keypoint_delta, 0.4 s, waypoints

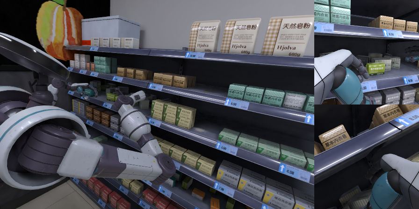R -112 269 1176, -7 28 96, 90 -39 18, 87, tips 22 5 154, 30 112 155, 6 112 154. L -482 319 1223, 71 69 -12, -52 41 -75, 51, tips 22 -23 153, 30 -93 155, 6 -94 154. Base. Camera 1501, 3 26 96, 100 -10 0

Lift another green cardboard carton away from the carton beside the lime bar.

R531493574491526482494521501t500500500i500500500m500500500 L500500500502497503497501496t500500500i500500500m500500500
